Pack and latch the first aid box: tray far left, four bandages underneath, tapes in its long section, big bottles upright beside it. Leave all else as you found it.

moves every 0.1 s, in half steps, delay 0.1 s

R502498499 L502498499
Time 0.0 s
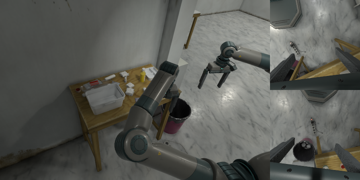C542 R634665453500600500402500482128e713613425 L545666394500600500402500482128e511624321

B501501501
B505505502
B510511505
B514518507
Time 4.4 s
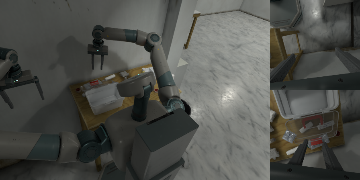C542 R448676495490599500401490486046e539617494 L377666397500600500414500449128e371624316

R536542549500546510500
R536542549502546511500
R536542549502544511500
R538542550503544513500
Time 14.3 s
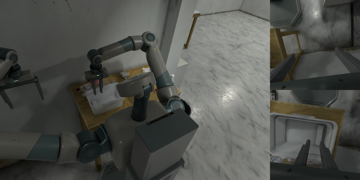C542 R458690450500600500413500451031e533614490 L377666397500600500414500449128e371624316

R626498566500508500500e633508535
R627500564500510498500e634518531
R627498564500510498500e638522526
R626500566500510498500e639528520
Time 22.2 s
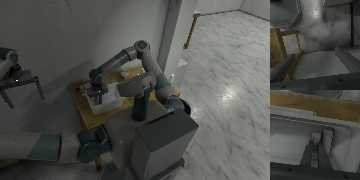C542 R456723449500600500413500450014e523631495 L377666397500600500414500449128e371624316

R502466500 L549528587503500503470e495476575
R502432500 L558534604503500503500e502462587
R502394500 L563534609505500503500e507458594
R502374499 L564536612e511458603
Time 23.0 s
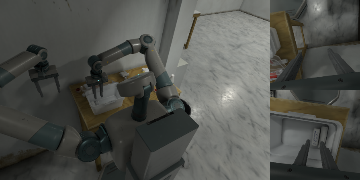C542 R456698449500600500413500450031e529618491 L394677428497600503414499449081e373613344

R590454582 L565536616
R598470591500500500500e620510538 L565536616507500504500
R602480591e621516534 L563536615
R600486591e621520528 L562536613508500502500
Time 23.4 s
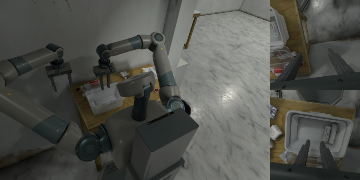C542 R469688461500600500413500450031e546616495 L405684448495600506414499449081e378609364

R602492591e619528526 L562536613508500502500
R601496593e618534521 L562538613
R601498593e615536517 L562536613505502503500
R601498593e612538512 L564538613505502503500
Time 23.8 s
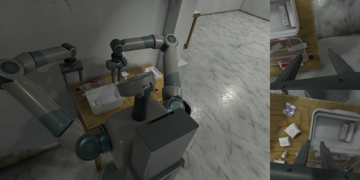C542 R485686477499600500413499450031e568620500 L415690467494599509414500449081e385609384

R601498593e608538505 L562536613507502504500
R598498591e600538501 L562538613508500502500
R586500580e585534497 L560536613508500502500
R569498563 L559536610508500502500
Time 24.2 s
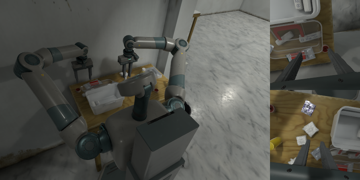C542 R503686493499600500414499450031e587626501 L426697486493599511414499450081e396613403

R544498539 L552532596e566536587
L542526577505500503500
R505498503 L526514547
L512506521
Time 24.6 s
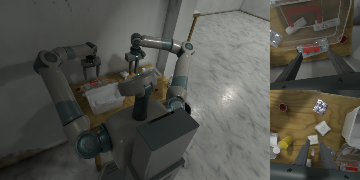C542 R512686502500600500414499450031e596630500 L435703504492599514414500449081e407618418

hold
hold
hold
hold
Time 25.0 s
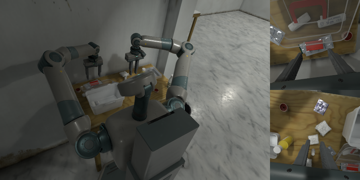C542 R512686502500600500413500450031e596630500 L437704507491598515414500450081e409619420

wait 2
R497498495 L499496496
hold
L499496496
L499496496
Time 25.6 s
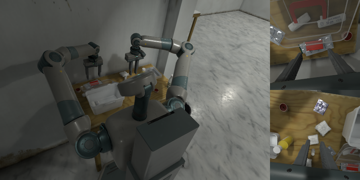C542 R512686502500600500413500450031e596630500 L437704506491598515414500450081e409619420

R499498498
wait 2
L498524501
L495548505
L494570507
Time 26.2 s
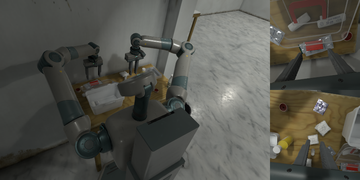C542 R512686502500600500413500450031e596630500 L436705506491598515414500450081e409619420

L494574509e495544521
L494568507e497540520
L495556505e500534518
L498534501e499524512
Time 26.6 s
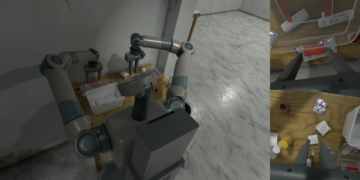C542 R512686502500600500413500450031e596630500 L435718508491598515414500449081e408626423

L498516500e500516508
Le501508504
hold
hold
L500498498500502498497
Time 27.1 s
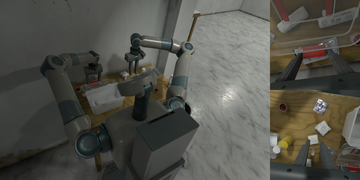C542 R512686502500600500413500450031e596630500 L435721509491598515414500449081e408628424

L500498498500502498496
hold
L499498498500500500497
hold
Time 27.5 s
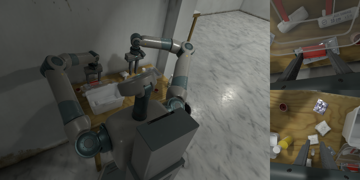C542 R512686502500600500413500450031e596630500 L435721509492599515413500450077e407628424

L499498498500500500497
hold
L500498498500500500497
hold
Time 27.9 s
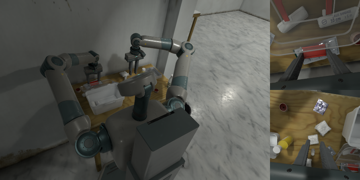C542 R512686502500600500413500450031e596630500 L435721509492599515413500450071e407628424

hold
L500498498500498500496
L500498498500498500509
hold
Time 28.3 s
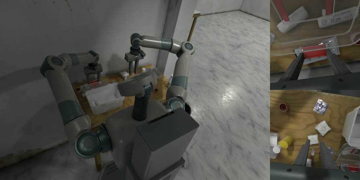C542 R512686502500600500413500450031e596630500 L435721509492599515413500450069e408629424

hold
hold
hold
hold
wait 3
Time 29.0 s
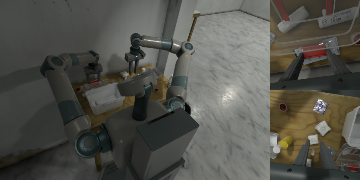C542 R512686502500600500413500450031e596630500 L435721509492599515413500450070e408629424

R499496498500500500521 L493466511502500500500
L486430524
L481392528503500503500e521466497
R501498496 L484372523e525454489
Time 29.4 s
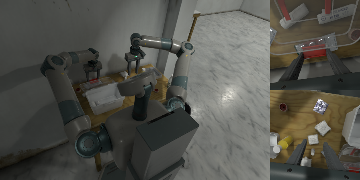C542 R512686502500600500413500450052e596630500 L434715511491598515413500450070e408628424

L491360510505500503500e524444483
R496498501 L501356494e522440476
R478498526500506500500 L512358476506500501500
R455498553500512500500 L521362462
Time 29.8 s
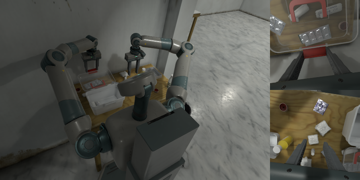C542 R511686502500600500413500450052e596630500 L433692513490598517413500450070e412618421

R431498583502520500500e427498516 L529370445504500501500
R416500595502524500500e408496518 L536378434504500501500e511428445
R404502595502526500500e392496516 L545390420504500501500e509426436
R393504582502528500500e378500513 L552400407e508428432
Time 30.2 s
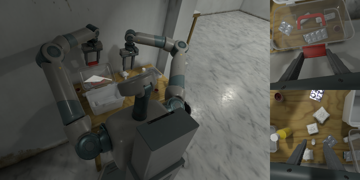C542 R500686516500600499408500460052e586629502 L438670504489597520413500450070e414606413

R379510552502530500500e369504508 L559416397501500502500
R368518519502532500500e364502501 L563430389501500502500
R367524479504530501500 L566448382
R372526452504530501500 L567466378502500500500
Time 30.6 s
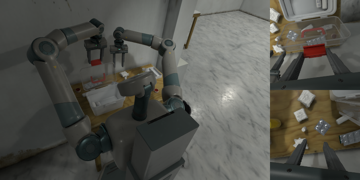C542 R480688524500600499403500477052e565629504 L448656488487597522413500450070e415593400

R374526434504528501500 L570486375502500500500e500460430
R377526428502526500500 L572502375502500500500e503462433
R378528426501526502500 L572522377e508466440
R379530427500526502500 L569542381500500500500e507472450
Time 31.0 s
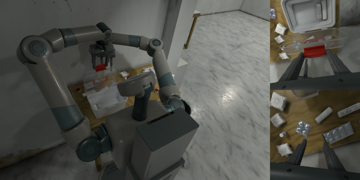C542 R459693514501600500400501493052e545629502 L460653467486596525413500450070e415584386

R379530427500526502500 L565564388500500500500e511478461
R379528429500524500500 L561576395502500500500e515482471
R381526427502524500500 L555590404502500500509e520484484
R381528427501524502500 L551598413e527486498
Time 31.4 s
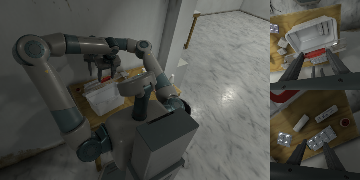C542 R438698502501600500400501508052e525631496 L470664448485595526414500450070e418579378

R381528427501526502500 L541596431502500499500
R383528430500526502500 L533584448
R396524437500522502500 L519556470
R416520448501518502500
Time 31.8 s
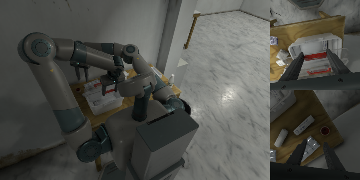C542 R418703491501600500403501523052e505635485 L476679437484595527414500450071e424576378

R448510467
hold
R495500495
hold
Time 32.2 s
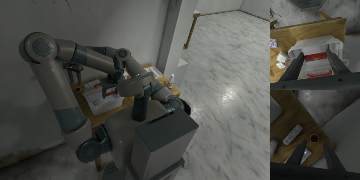C542 R409705485500600501404500529052e494639476 L477681436485595527414500450070e425576379

hold
hold
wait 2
R506498501 L504500501
hold
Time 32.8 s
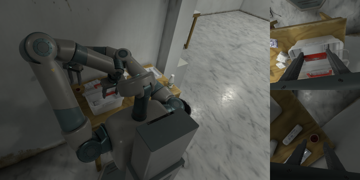C542 R409706485500600501404500528052e494639476 L477681436485595527414500450070e425576379

hold
L504498501
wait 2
R502522499
R502546499
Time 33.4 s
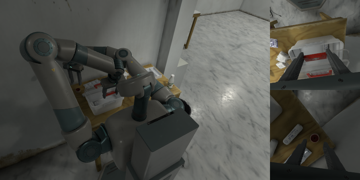C542 R409706485500600501404500528052e494639477 L477682436485595527414500449070e425576379

R504574499498502500500e495538511
R504582501
R504578499
R502562499
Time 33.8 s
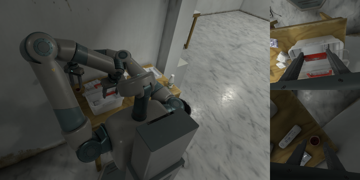C542 R410716486500600500404500529052e494643479 L477681436485595527414500449070e425576379

R502538499
hold
hold
hold
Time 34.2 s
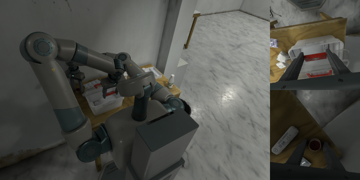C542 R410724486500600500404500529052e494648480 L477681436485595527414500449070e425576379

hold
R502498499500500500478
hold
hold
hold
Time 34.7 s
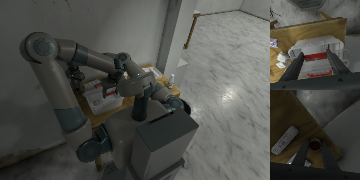C542 R410724485500600500404500529037e494648480 L477681436485595527414500449070e425576379

R502486499
R502464499500500500493
R513436505500502500504
R537418519500504500500
R564416535500510500500
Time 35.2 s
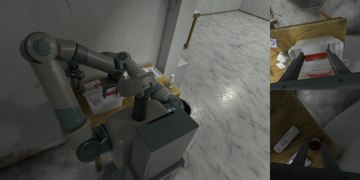C542 R410720485500600500404500529037e495645480 L477681436485595527414500450070e425576379

R592426548500514500500
R606442556500516500500
R615456560500518500500e608458558
R619470561498518500500e611466554
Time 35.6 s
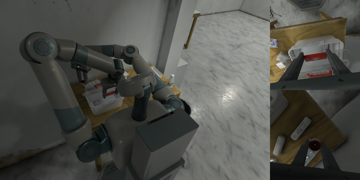C542 R423707493500600500407500536037e508636487 L477681436485595527414500450070e425576379

R621484563499518498500
R621492563499516498500
R623498563500516498500
R623498563500518500500
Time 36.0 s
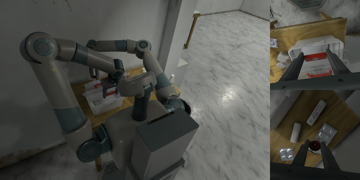C542 R443704503500600500411500545037e527631496 L477681436485595527414500449070e425576379

R623498563500518500500
R621498563500518500500e609496525
R621498563500518498500
R619498563500518498500
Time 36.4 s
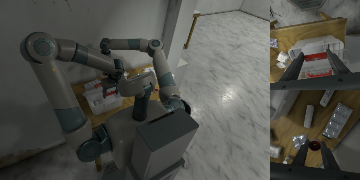C542 R463704514499600500416500554037e548630503 L478681437485595527414500449070e425576379

R619496563500518498500
R621498563500516498500
R621498563500516500500
R621498563500516500500e597510500
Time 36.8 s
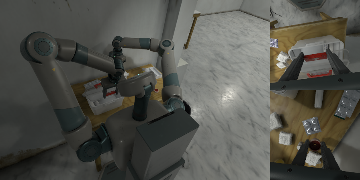C542 R484704525500600500422500563037e566631505 L478682437485595527414500450070e425576379

R619498563500518500500
R619496563500518498500
R619498563500518498500
R619498561500518498500
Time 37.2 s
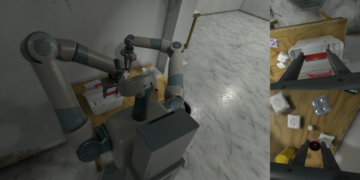C542 R504704536499600500429500570037e583633504 L478682437485595527414500450070e425576379

R619498561500518498500e573516488
R621498563500518498500e569514485
R621500563500518498500e563516486 L499498498500502500500
R619504563500518500500e558520487
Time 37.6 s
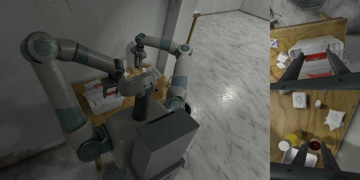C542 R527704548500600500437500578037e600637502 L478681437485595527414500450070e425576379

R617510562500516500500
R617518562500516498500
R617524560502518499500
R608528556502516499500
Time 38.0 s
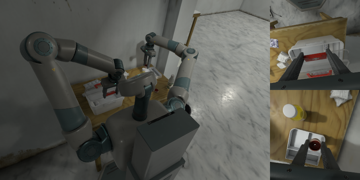C542 R545706558500600499444501583037e607640500 L478681437485595527413500450070e424577379

R592526546502514499500
R564520533500510498500
R535512516
R513502505
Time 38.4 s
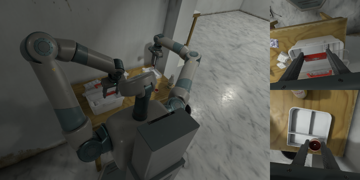C542 R561711566500600499452501588037e612645499 L478681437485595527413500450070e424577379

hold
R499496498502500500500
hold
hold
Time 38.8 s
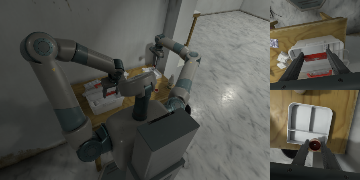C542 R563711567500600499453501588037e613645499 L478681437485595527413500450070e424577379

R495514497
R491532496e495508503
R493544496
R495544497
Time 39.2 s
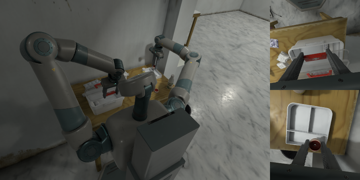C542 R562714567500600500453500588037e613646499 L478681437485595527413500450070e424577379

R499542498
R499538498
R501526496
hold
